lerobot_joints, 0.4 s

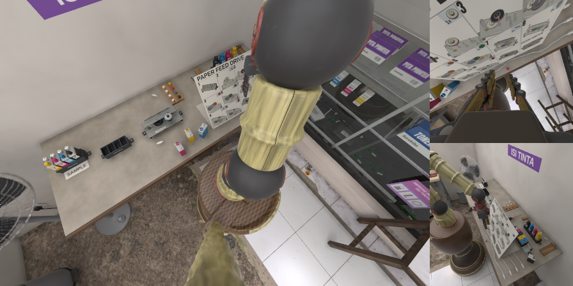R joints 57 -12 28 110 0 52 -20, 255 -369 1049, 2 -2 -100, -61 -80 0, 30. Torso joints 183. Base. Camera 5 129 1653, 28 -28 -92, -73 -69 -1
{"j1.pos": 57.3, "j2.pos": -11.7, "j3.pos": 27.7, "j4.pos": 109.8, "j5.pos": -0.2, "j6.pos": 52.4, "j7.pos": -19.8, "grip.pos": 23, "t1.pos": 182.9, "forward.pos": 0.0, "left.pos": 0.0, "turn_left.pos": 0.0}

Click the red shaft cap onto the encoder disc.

{"j1.pos": 61.3, "j2.pos": -6.8, "j3.pos": 34.6, "j4.pos": 112.1, "j5.pos": -1.1, "j6.pos": 39.5, "j7.pos": -45.9, "grip.pos": 23, "t1.pos": 183.0, "forward.pos": -0.1, "left.pos": 0.1, "turn_left.pos": 0.0}
